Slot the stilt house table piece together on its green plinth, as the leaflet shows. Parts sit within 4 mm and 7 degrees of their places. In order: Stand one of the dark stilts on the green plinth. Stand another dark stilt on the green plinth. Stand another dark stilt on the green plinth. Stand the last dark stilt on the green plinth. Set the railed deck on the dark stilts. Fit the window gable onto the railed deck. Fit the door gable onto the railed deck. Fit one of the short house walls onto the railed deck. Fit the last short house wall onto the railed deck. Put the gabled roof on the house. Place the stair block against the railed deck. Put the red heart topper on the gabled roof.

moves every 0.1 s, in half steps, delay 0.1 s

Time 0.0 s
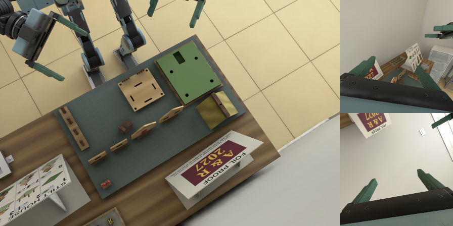C571 R463704351587507452547461579110e344727393 L522719386467514407408519535110e599743475

hold
R499494502 L500494500
R499480502e496470512 L499480502e498486499
R498462503498500499500e495444521 L498460503498500499500e496470499
R497446505e494430525 L498446506e495458504
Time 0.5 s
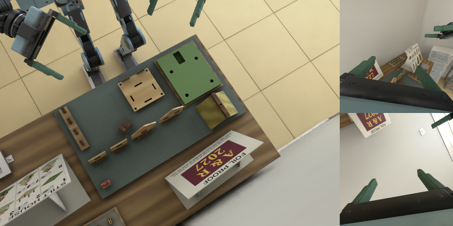C571 R462699351587506452546461580110e344721396 L522713386467514407408519535110e599739475

R498442503e498422528 L498444503e493452503
R499446502500500500500e499424526 L499446502498500499500e494452505
R499454502e499428526 L500454500e493456510
R500460500e499430526 L500460500e495458511
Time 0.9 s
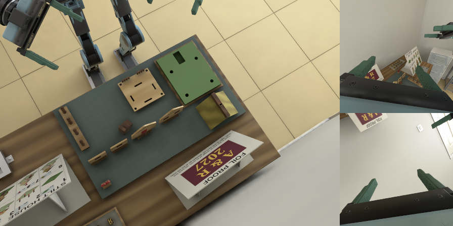C571 R462688352588505452546461580110e344708400 L522703387467513407409521535110e597731476

R500462500e500428527 L500464500e494460513
R501466498e503418534 L501466498502500501500e494462513
R502476494e507412535 L502474497e492468514
R503496492502500501500e508432523 L505494493502500501500e494482513
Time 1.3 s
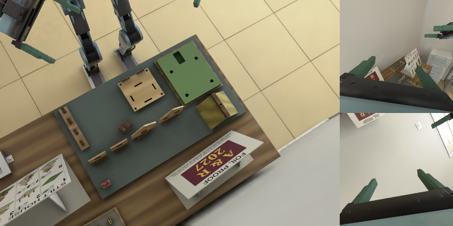C571 R462680352588505452546461580110e344692407 L522695387467513407409520535110e596722478

R505508493503500502500e506464512 L505506493502500501500
Re507488505
hold
R498492503
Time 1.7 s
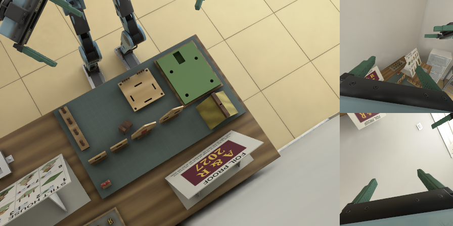C571 R463681350588507452546460579110e346682410 L523696385467514407408519536110e595721480

L498498503500500500500
B501502503
B503508510
L503498500 B506515520
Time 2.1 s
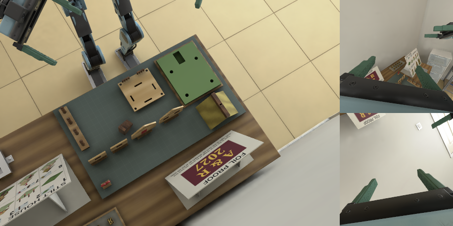C571 R464681351588507453546461580110e346682410 L523695386467514407408519535110e596721480

B508523530
B510528537
B512531541
B512533542
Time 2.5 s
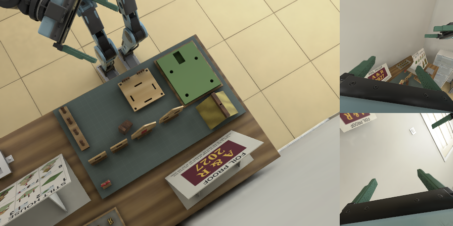C571 R488681354592507461538461584110e362682403 L544695395477514404405519526110e605721494

B511532541
B510529538
B509524533
B507518525
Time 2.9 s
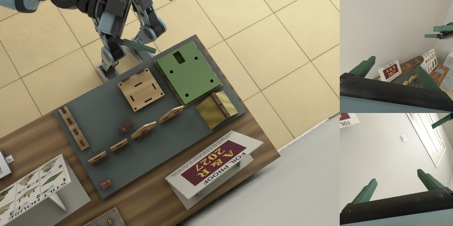C571 R518681362596507473528461588110e387682394 L568695409488514402403519514110e617721515

B504511515
hold
hold
hold
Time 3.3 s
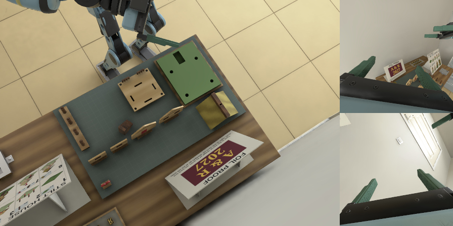C571 R527681365597507476525461589110e398682392 L575695414492514401402519511110e621721524

hold
hold
hold
hold
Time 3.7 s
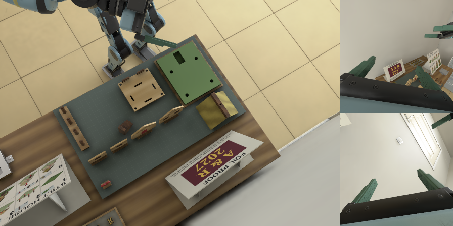C571 R526681364597507476525461589110e397682392 L575695414492514401402519511110e621720523

hold
hold
R500502497502500501500
R497508493507502500500
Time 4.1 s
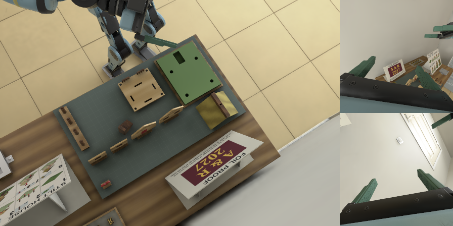C571 R526681364597507476525461589110e397682392 L574695414492514401402519511110e621720524

R495512489512506501500
R493520483516508502500e497506498
R489526478522510501500e496502502
R485532472527512500500e493504503
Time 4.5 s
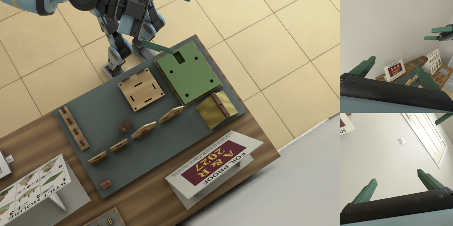C571 R525684361596510473529452583110e397682392 L574695414492514401402519511110e621721524

R481538467532514500500e493504503
R479548463536518501500e493504503
R474552460540520499500e492504504
R471556458544524497500e491504506
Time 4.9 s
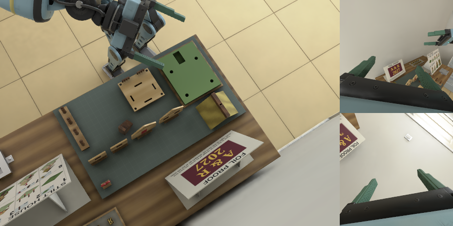C571 R520695353591519464538430561110e395684393 L575695414492514401402519511110e621720524

R466562459547526496500e491504506
R460568457549530496500e491506506
R455572456552532495500e489506505
R451578458555536495500e491506506
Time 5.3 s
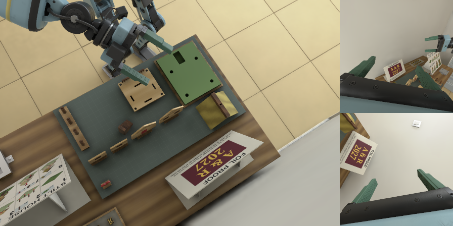C571 R511710343584531455544413522110e393685394 L574695414492514401402519511110e621720524

R446580462557540492500e490508507
R441586466557542489500e488508506
R436586469555546488500e487508508
R434586473557548489500e488510506
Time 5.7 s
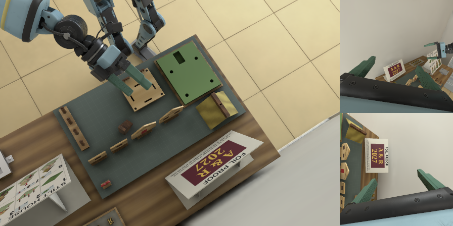C571 R500725337573544447537410477110e391687395 L574695414492514401402519511110e621720524

R432592479558550487500e489510505
R427588485554554486500e487508508 L500498500
R425588491551556487500e487510508
R427590500549556486500e488512506
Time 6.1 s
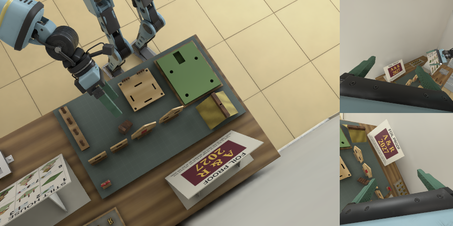C571 R485745332557560444510427432110e388689396 L575695414492514401402519511110e621720524

R426586504548558485500e488512506
R427582510545560485500e488512506
R428580515542560488500
R432576520540558489500
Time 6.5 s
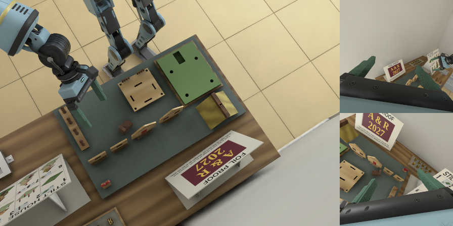C571 R469764334541574446468456416110e385692398 L574695414492514401402519511110e621720524

R434572524535556488500
R436566528531556490500
R439560531530554492500
R444556531527552492500e488514506
